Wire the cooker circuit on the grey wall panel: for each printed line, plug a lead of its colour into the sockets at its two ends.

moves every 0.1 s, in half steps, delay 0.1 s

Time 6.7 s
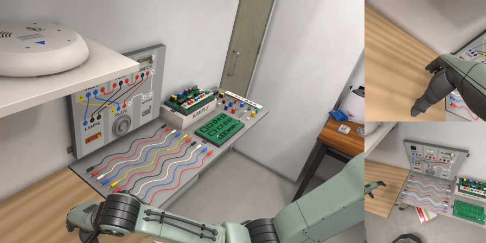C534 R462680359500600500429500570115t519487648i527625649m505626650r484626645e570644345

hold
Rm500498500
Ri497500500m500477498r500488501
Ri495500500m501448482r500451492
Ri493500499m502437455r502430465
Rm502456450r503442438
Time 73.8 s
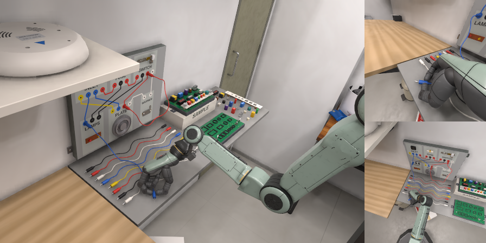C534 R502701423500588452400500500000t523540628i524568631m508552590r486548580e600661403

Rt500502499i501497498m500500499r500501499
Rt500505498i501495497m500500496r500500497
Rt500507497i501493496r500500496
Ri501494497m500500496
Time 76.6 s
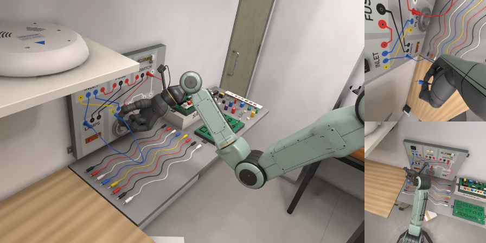C534 R465632438413505451493597521000t522542629i525566631m509554576r486552567e579650415

R444482539458534480500
R440488544473522487500
R439494546487512494500
R446498544
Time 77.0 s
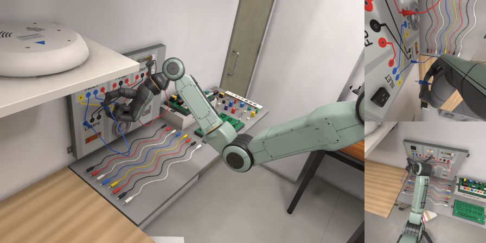C534 R451629448405506469508600495000t522542629i525566631m509554576r486552567e567640422

R459500537500502500500
R476500524
R491500510
R497498503t501506497i501494497
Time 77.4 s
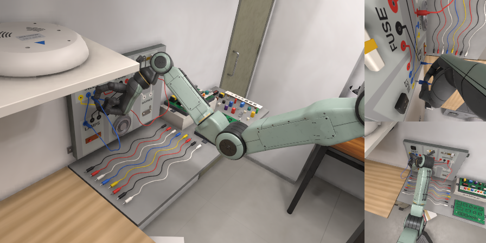C534 R443629454405506470508599493000t522542629i525566631m509554576r486552567e561632426

Rt501504498i501496498
Rt500503499m500500502r500499502
R502502501i501497499m500500503r500499503
Rr500499503
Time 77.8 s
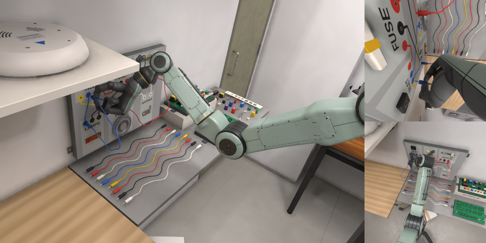C534 R443629454405506470508599494000t522541629i525566631m509554577r486551568e560632426

Rm500499502r500499502
hold
hold
R498502499
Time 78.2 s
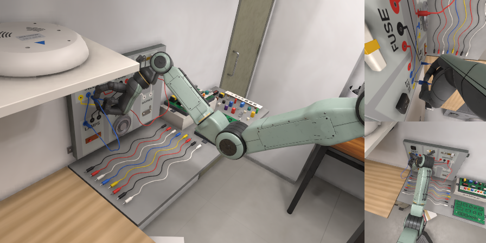C534 R443629454405506470508599494000t522541629i525566631m509553580r486550571e561632426

R494504500
R493502502
R494498505
R498496508
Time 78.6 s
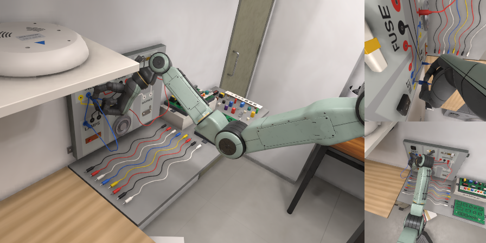C534 R442629455405506470508599494000t522541629i525566631m509553580r486550571e560632427

R501498511
R502498507
hold
hold
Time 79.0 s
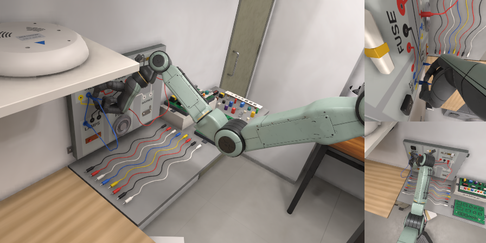C534 R442629456405506470508599494000t522542629i525566631m509553580r486550571e560631428

hold
hold
hold
hold
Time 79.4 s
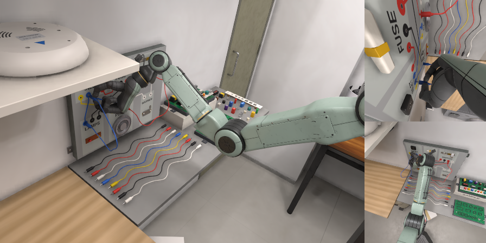C534 R442629456405506470508599494000t522542629i525566631m509553580r486550571e560630428

hold
hold
R497500501t500504498i500495498m500500501r500500501
Rt501505498m500501499r500500499
R497498503i501494497m500501498r500501498
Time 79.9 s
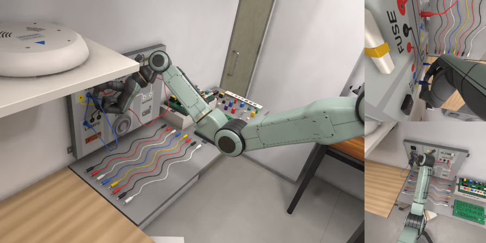C534 R442629456405506470508599494000t522542629i525566631m509553580r486550571e560630428

Rm500501497
Rt501506498r500501498
R497500503t501507497i501493496m500500498
R496500505t501508497i501492496
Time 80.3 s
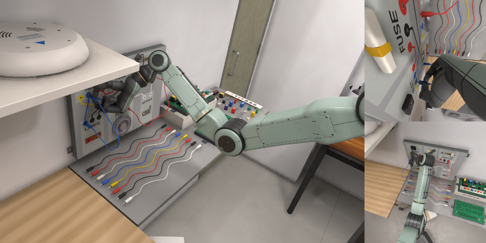C534 R441628456405506470508599494000t522542629i525566632m509554577r486551569e559630428

R494500505t502509496i502491495
R494500506t502510495i502490494
R494500506t502511495i502489494
Rr500501499
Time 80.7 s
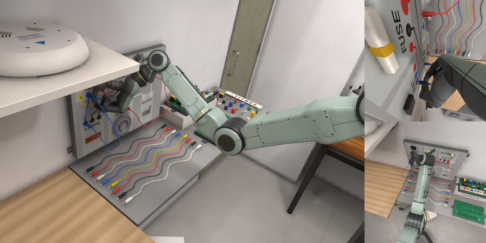C534 R441628457405506470508599494000t522542629i525566632m509554576r486551568e559629428

R497500503
hold
hold
hold
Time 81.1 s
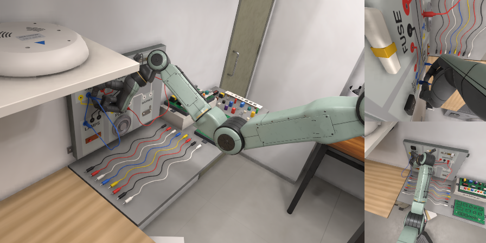C534 R440628457405506470508599494000t522542629i524566632m509554576r486552567e559629428

Rt502513494i503486492r500499501
R494500505t504521488i505480486m500500501
Rt505525485i506476482
R494500506i506475482
R491502508m500500499r500500499
R491502508t505525485
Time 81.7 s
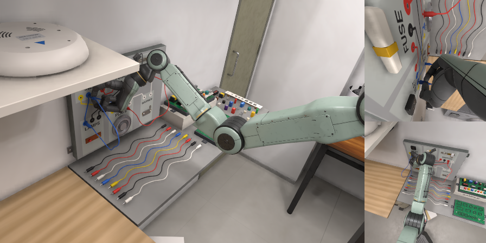C534 R440628457405506470508599494000t521543629i524566632m509554577r486551568e558629428

R491502510
R488502511
R486502512
R488502511
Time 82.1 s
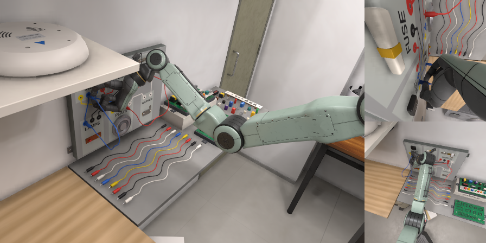C534 R439628458405506470508599494000t521543629i524567632m509554576r486551567e558628429

R486502510
R486502512
R483502514
R481502515
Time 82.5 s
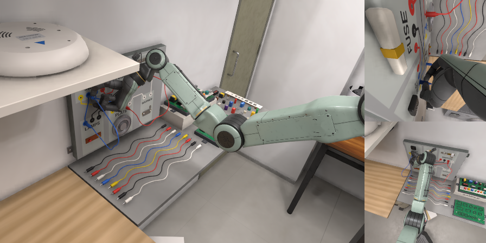C534 R439628458405506470508599494000t520543628i524567632m509554576r486551567e557627429

R489502509
R495502503
R495502503
hold
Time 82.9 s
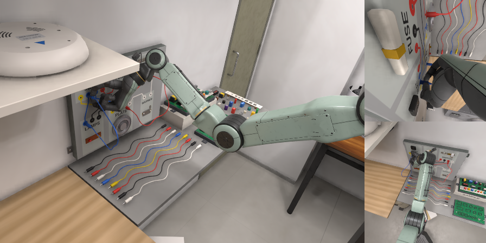C534 R439628459405506470508599494000t520544628i524567632m509554576r486551567e558627429

hold
R499502504t505522487i505477483m500500501r500500501
R503502505t504511494i503489491m500499506r500499505
R520500510t503498499i500504497m499499507r500499506
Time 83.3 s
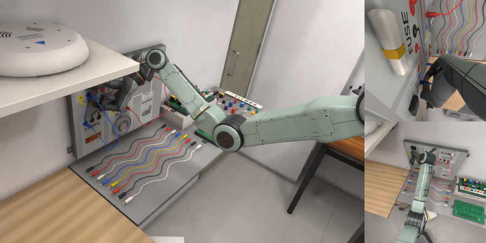C534 R439628459405506470508599494000t520544628i525567632m509553576r486551568e558627429

R541500515t502493500i498510498m499498510r500497509
R573498515508498502500t501492501i497510499m500500508r500498508
R596496503517492507500t500494501i498506501m500500503
R591498478533486515500t500498500i500501500m500501502
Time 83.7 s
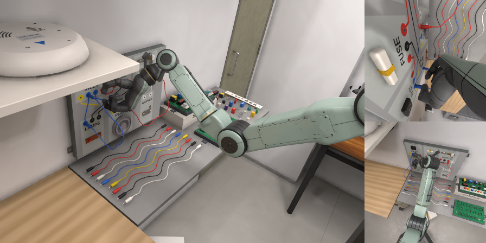C534 R450628461405506469507600498009t522537629i523576630m508552588r487548578e563632429

R573504454546480519500
R567506439555476519500t500501500m500500502
R572504437560476521500m500500501
R576502438561478519500
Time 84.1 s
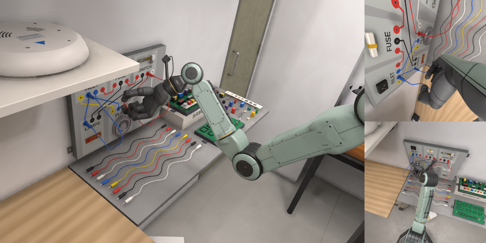C534 R468629451410506458491594534009t522536629i524577630m508552589r486548579e577647421

R578502439562478517500
R574504437562478515500
R568508437563478513500
R549530444561476507500
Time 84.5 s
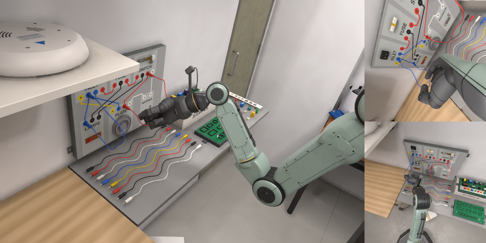C534 R486630438416518449471566570009t522537629i524577630m508552589r486548579e594659407

R525556453558474497500
R501580465552470487500
R486594471550468482500
R479600473548466481500
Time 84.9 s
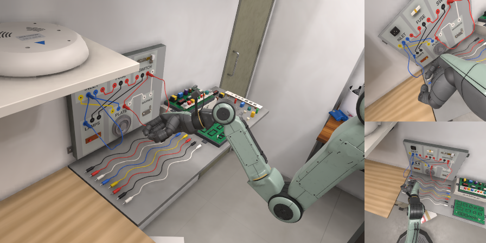C534 R491645428429544445456533583009t522537629i524577630m508552589r486548579e606663397

R477598472548464481500
R479594473548464481500
R481592473546464481500
R481590473544464480500
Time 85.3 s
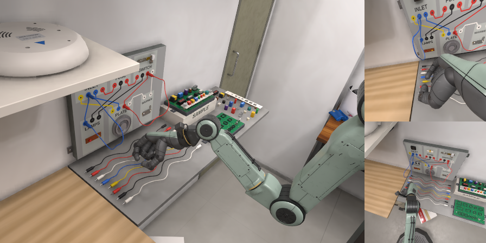C534 R487668422452572450436510576009t522537629i524577630m508552589r486548579e606664394

R483588476539466483500
R488578484526476489500
R496564492512490495500
R501542498
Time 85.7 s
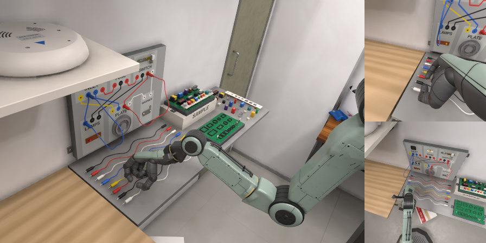C534 R485687418470587461421500561009t522537629i524577630m508552589r486548579e604663393

R502522501
R502510501
hold
R500500500
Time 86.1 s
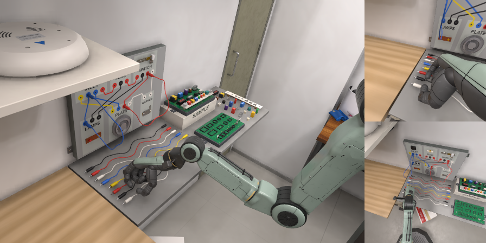C534 R485692418470587462421500561009t522537629i524577630m508552589r486548579e606664392

hold
R500500500
R495510490506500506500
R490524480512502514500
R493532477512502514500
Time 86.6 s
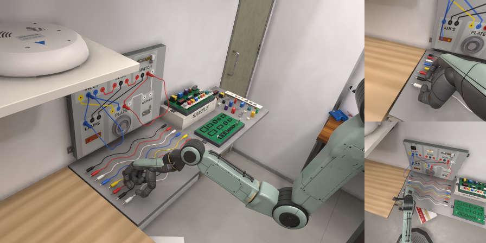C534 R484694417467588465421495562009t522537629i524577630m508552589r486548579e607664392

R495530482509502511500
R500522485
R510514488498500499500
R514508488494500494500
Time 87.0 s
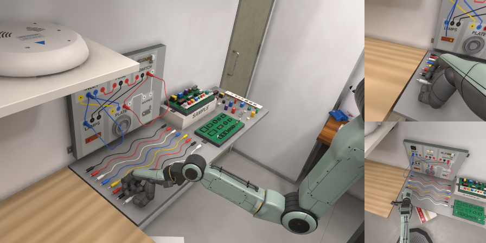C534 R483700413461587469422487562009t522537629i524577630m508552589r486548579e612665389

R512504489492500491500
R509502490492500491500
R509502492492500491500
R508504496494498492500
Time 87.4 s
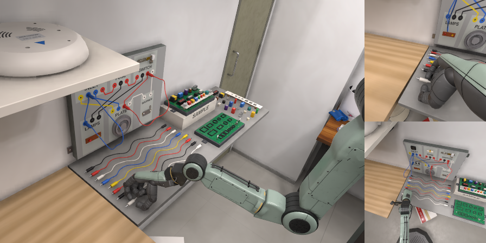C534 R486701411467587464422496563009t522537629i524577630m508552589r486548579e613665388

R505504497495498494500
Rt500499500
hold
hold
R497500501t499501500i500498500
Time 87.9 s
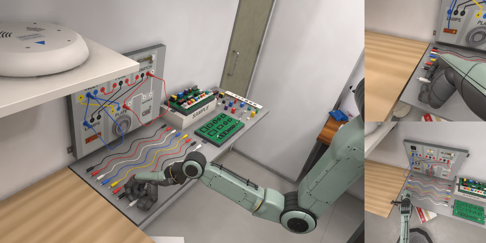C534 R487701410470587462422500562008t523537628i524577630m508552589r486548579e612665389

R495500503t499504501i500495501
hold
R497502501i501495500
Ri501494499
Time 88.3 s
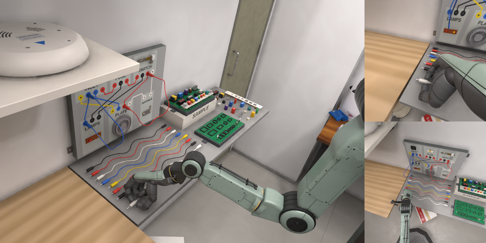C534 R487701410470587462421500562004t522540629i524573631m508552589r486548579e611665389

Rt500502500i501494500
Rt500503500i501495500
Rt500500499i500499499
R500496500t500502498i500498497m500500498r500500498
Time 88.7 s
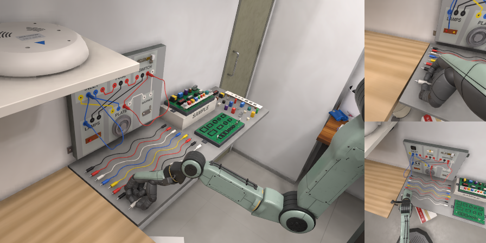C534 R487701410470587462421500562000t523541629i525567632m508552589r486548579e611665389

R502470501499502502500t500505497i500495496m500500496r500500496
R503436505499504504500t500503498i500497498
R507404511496510511500t500502500i500498500m500500496r500500496
R513386519492516518500m500500496r500500497
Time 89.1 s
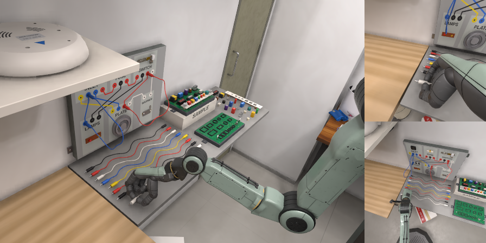C534 R487694411468587462423499563000t522542628i525567630m508552586r486548576e611665389

R516380522491520520500m500500496r500501497
R516376522491520522500t501503499i501497499m500500496r500501497
R514376523491518522500t501504498i501497498m500500497
R514376523490516524500i501496498m500501497r500501497
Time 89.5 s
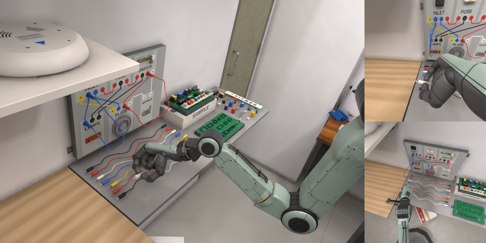C534 R489667415450578463433492574000t522541628i525567631m508552581r486549572e613665389

R514376521488514524500t500505498m500501497
R514376521486512523500i501495498r500501498
R514376521482506524500t501505498m500501498r500501498
R514378521478500523500t501506498r500501498
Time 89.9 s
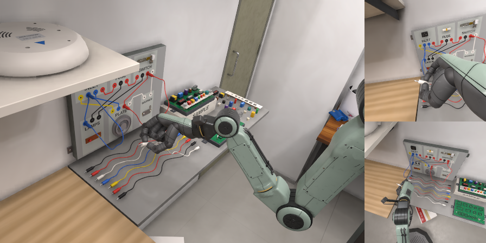C534 R492638421433564463444488582000t522542628i525566630m508553577r486550569e609664391

R514378521479496521500i500494497r500501499
R514378521481492521500
R514378521485488520500
R515378519488486517500
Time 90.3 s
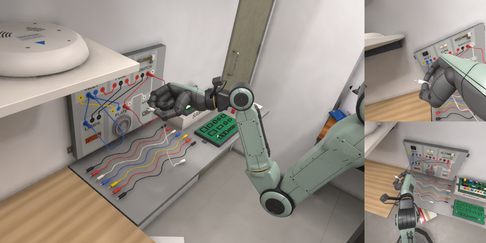C534 R494610425425545453444492582000t522542629i525566631m508554576r486552567e598661401

R514376521491486514500
R516388524493488510500
R527454540485502495500
R541526557477516480500
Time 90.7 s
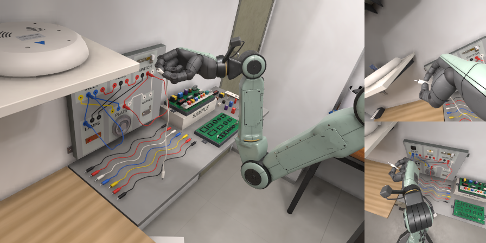C534 R498583429426533442437492577000t522542629i525566631m508554576r486552567e584651420

R544574560474524475500
R541598557473530473500
R537608556471532472500
R533610554471532472500
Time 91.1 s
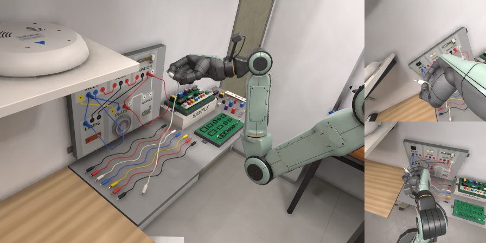C534 R506596443422536449452518586000t522542629i525566631m508554576r486552567e590653421

R527614555468538475500
R517614552462544480500
R510614549462550482500
R505614550466554483500
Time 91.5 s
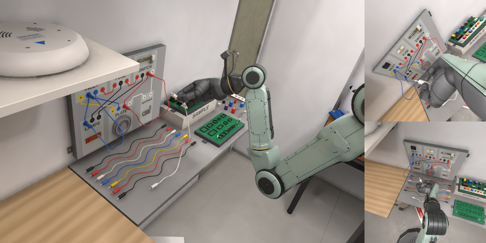C534 R512621455416539462483548586000t522542629i525566631m508554576r486552567e599659413

R496612551468554482500
R483606553471550480500
R455582555473540479500
R430554556473528479500
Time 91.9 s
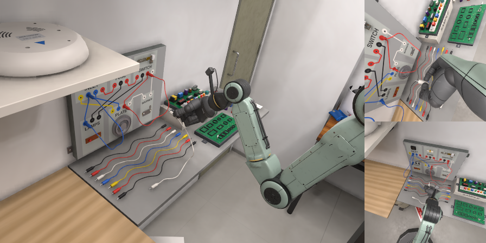C534 R511646468412544485522568570000t522542629i525566631m508554576r486552567e601661407

R419534552476518482500
R420522548480512485500
R423514545481510488500
R427508546486506491500
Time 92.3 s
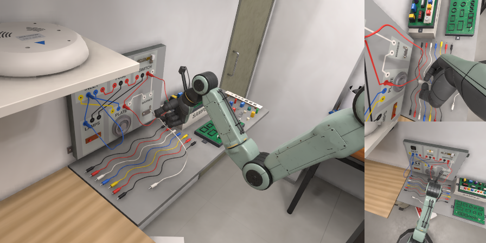C534 R494656480416554489542575551000t522542629i525566631m508554576r486552567e585651419

R433504548494504494500
R440500544497502497500
R448498538
R464496527
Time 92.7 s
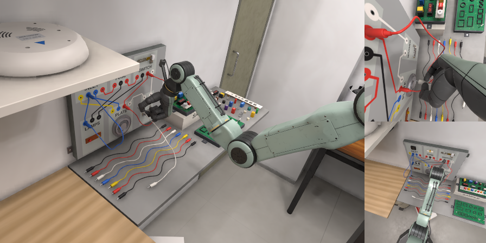C534 R479658490419557488548576544000t522542629i525566631m508554576r486552567e572640429

R481496515
Ri501495498
Rt501504499i501497499
Rt501503499m500499502r500499502
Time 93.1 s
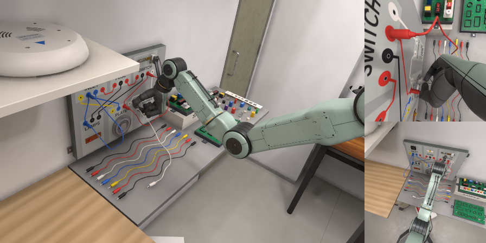C534 R474657493419557488547576544000t522542629i525566631m508554576r486552567e568635432

Rm500499503r500499503
Ri500497498m500499503r500499503
R500500500m500500502
hold
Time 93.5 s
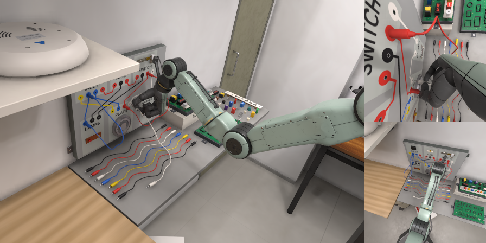C534 R474657493419557488547576544000t523542629i525566631m508553579r486551570e568635431

hold
R497500501
R493502502
R491502503
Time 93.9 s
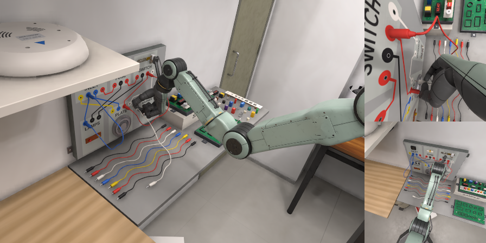C534 R474657494419557488547576544000t523542629i525567631m508553580r486550571e568635431

R492500504
R496496505
R500494508
R500494506
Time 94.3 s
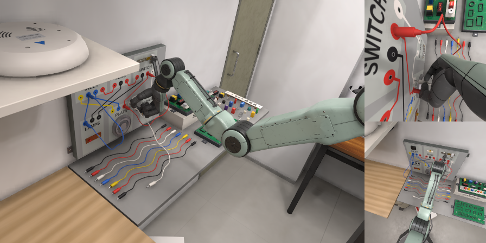C534 R472658494419557488547576544000t523542629i525567631m508553580r486550571e567634432

hold
R499500502
hold
Rm500500501r500500501
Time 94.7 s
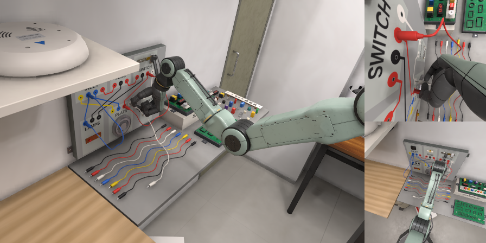C534 R472657495419557488547576544000t523542629i525567631m508553580r486550571e567633433

Ri501496498
Rt500504498m500500499r500500499
R497500501t500505498i501495498m500500498
Rm500500497r500501497
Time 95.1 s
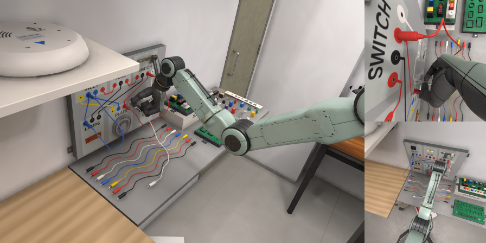C534 R472657495419557488547576544000t523542629i525567631m508553580r486550571e567633433

R497500501i501494497
R497500503t501506497m500501498
Rt501507497i501492496
R497500503t501508496r500500499
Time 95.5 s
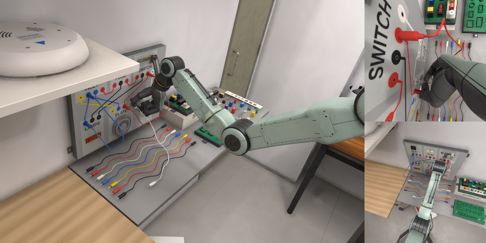C534 R472657495419557488547576544000t522542629i525567631m508554577r486551568e566633433

R494500505t502509496i502491495
R492500506i502490494
R492500506t502509496m500500499
hold
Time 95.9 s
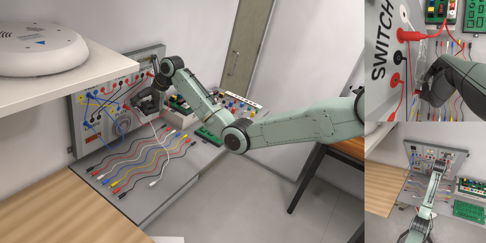C534 R471657496419557488547576544000t521543628i525567631m508554576r486551568e566632433

hold
hold
R497500503
hold
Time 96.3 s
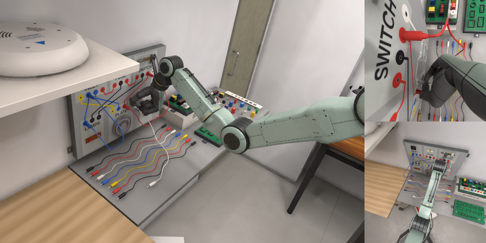C534 R471657496419557488547576544000t521543628i524567631m508554575r486551567e566632434

hold
Rt503512495i503487493m500500501
R497500503t504519490i504481487r500500501
Rt505524486i504476483
